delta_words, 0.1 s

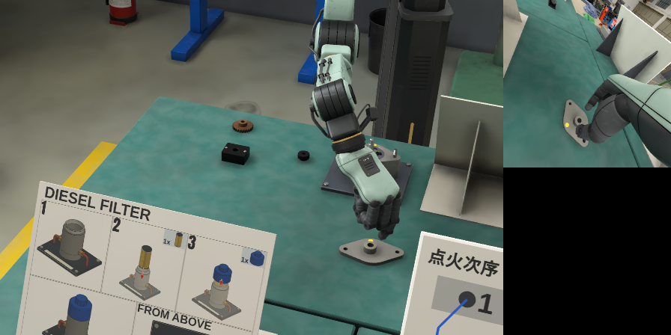R 261 1029 1304, 0 100 2, 59 1 -81, 23, tips 20 27 149, 19 86 150, 8 52 89, -13 49 80. Base. Camera 1099, 1 57 82, 100 -2 0

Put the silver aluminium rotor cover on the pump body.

R down 20 near 8 tipnear 1 close 1t500500500i500500500m500500500r500500500 B500500500
